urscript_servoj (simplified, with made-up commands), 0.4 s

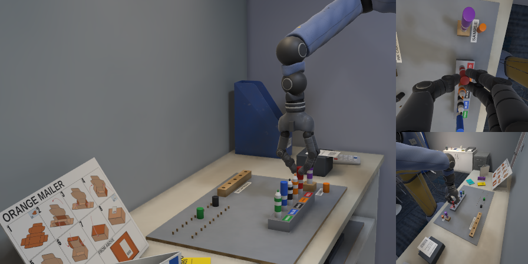R joints 101 63 -123 121 -68 -3 -18, 566 -399 125, -6 4 -100, -95 29 7, 6, tips 0 -13 175, 15 16 177, -15 14 177. Torso joints 870. Base. Camera 586 1161 603, 18 -96 -23, -98 -18 -3
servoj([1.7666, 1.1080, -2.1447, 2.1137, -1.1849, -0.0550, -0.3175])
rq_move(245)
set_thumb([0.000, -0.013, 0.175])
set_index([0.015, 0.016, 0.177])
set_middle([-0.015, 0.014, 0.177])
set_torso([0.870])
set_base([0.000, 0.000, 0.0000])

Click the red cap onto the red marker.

servoj([1.7804, 1.1147, -2.1347, 2.1284, -1.2033, -0.0488, -0.3073])
rq_move(255)
set_thumb([0.000, 0.002, 0.168])
set_index([0.015, 0.003, 0.172])
set_middle([-0.015, 0.001, 0.172])
set_base([0.000, 0.000, 0.0001])
